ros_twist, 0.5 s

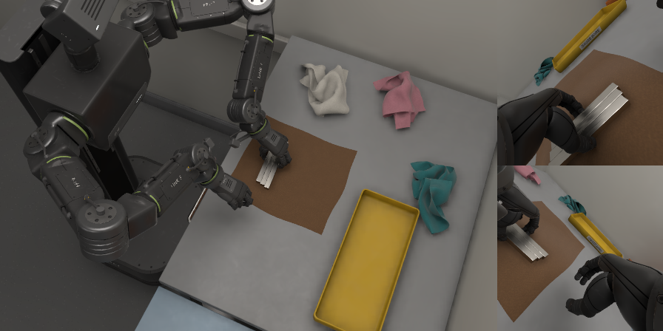R 467 -66 927, 0 0 -100, 100 9 0, 32, tips 13 17 104, 20 61 105, 5 62 105, -9 34 55, -18 33 50. L 502 109 863, 0 0 -100, -100 2 0, 37, tips 13 -11 105, 19 -61 105, 6 -61 105, -8 -36 47, -18 -35 42. Base. Camera 739 -562 2172, -20 42 -88, 91 41 -1

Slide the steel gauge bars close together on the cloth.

right_twist: {linear: {x: 0.000, y: 0.000, z: 0.000}, angular: {x: 0.00, y: 0.00, z: 0.00}}
right_gripper: {position: 0.032}
right_thumb: {thumb_x: 0.000, thumb_y: 0.000, thumb_z: 0.000}
right_index: {index_x: 0.000, index_y: 0.000, index_z: 0.000}
right_middle: {middle_x: 0.000, middle_y: 0.000, middle_z: 0.000}
right_ring: {ring_x: 0.000, ring_y: 0.000, ring_z: 0.000}
right_little: {little_x: 0.000, little_y: 0.000, little_z: 0.000}
left_twist: {linear: {x: 0.008, y: 0.000, z: 0.000}, angular: {x: 0.00, y: 0.00, z: -0.12}}
left_gripper: {position: 0.022}
left_thumb: {thumb_x: 0.000, thumb_y: 0.000, thumb_z: 0.000}
left_index: {index_x: 0.000, index_y: 0.000, index_z: 0.000}
left_middle: {middle_x: 0.000, middle_y: 0.000, middle_z: 0.000}
left_ring: {ring_x: 0.000, ring_y: 0.000, ring_z: 0.000}
left_little: {little_x: 0.000, little_y: 0.000, little_z: 0.000}
cmd_vel: {linear: {x: 0.000, y: 0.000}, angular: {z: 0.000}}
